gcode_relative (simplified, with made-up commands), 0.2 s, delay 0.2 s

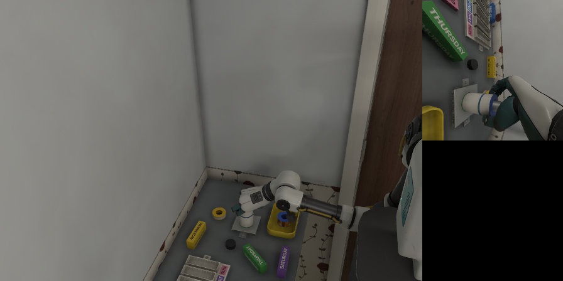R 507 -288 887, 37 -48 -80, 79 61 0, 45, tips 14 16 124, 23 76 125, 6 76 125, -10 43 56, -22 42 51. Base. Camera 232 737 1932, 29 -77 -57, -95 -31 -7

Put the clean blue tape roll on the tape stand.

G91 G1 X-0.7 Y-0.8 Z5.8 A0.1 B0.0 C0.2 S62.2
M100 (thumb) 0.0 -8.4 0.1
M100 (index) 0.1 9.7 0.1
M100 (middle) 0.0 9.8 0.2
M100 (ring) 0.1 -1.3 2.1
